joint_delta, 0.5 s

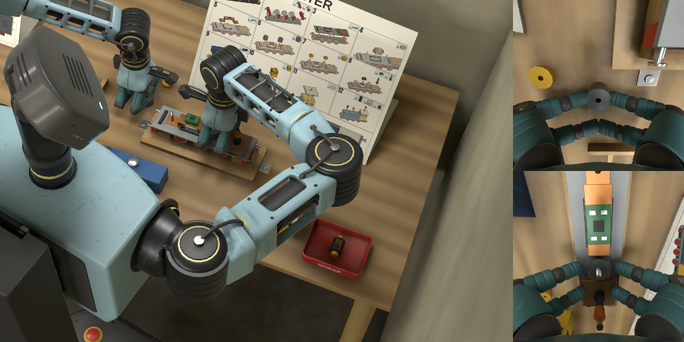R joints 87 25 -99 97 86 -81 63, 450 -46 53, 0 0 -100, 99 17 0, 35, tips 19 -25 110, 19 26 110, -19 24 109, -19 -25 109. L joints 95 40 -118 99 -90 65 -112, 469 173 -2, 0 0 -100, -98 -18 0, 18, tips 19 17 107, 19 -17 108, -19 -6 102, -19 6 102. Torso joints 675. Base. Camera -388 -540 1459, 48 24 -84, 52 -85 6

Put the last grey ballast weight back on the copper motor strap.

R532518531526533460503499t500500500i500500500m500500500r500499500 L500500500500500500500486t500495499i500508496m500495504r500505504 B500500500
